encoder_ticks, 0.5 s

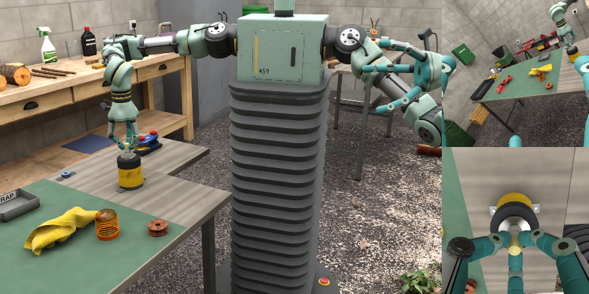R joints 56 81 -64 119 -130 104 50, 356 -430 145, 0 0 -100, -70 72 1, 13, tips 0 -14 146, 12 6 146, -14 8 145. L joints 35 45 17 99 -92 107 -164, 459 302 441, 28 -96 -7, -96 -28 -6, 142, tips 0 82 147, 71 -41 147, -71 -41 147. Torso joints 455. Base. Camera 1475 283 661, -87 -31 -38, -32 95 -2
2687,2975,1322,3406,569,3229,2622,13,0,-14,146,12,6,146,-14,8,145,2447,2561,2237,3174,996,3269,177,142,0,82,147,71,-41,147,-71,-41,147,455,0,0,2048

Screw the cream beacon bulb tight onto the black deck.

2611,2964,1408,3407,547,3252,3442,0,1,-3,140,-4,-2,136,-3,-1,139,2448,2560,2236,3173,996,3269,177,142,0,82,147,71,-41,147,-71,-41,147,455,0,0,2048
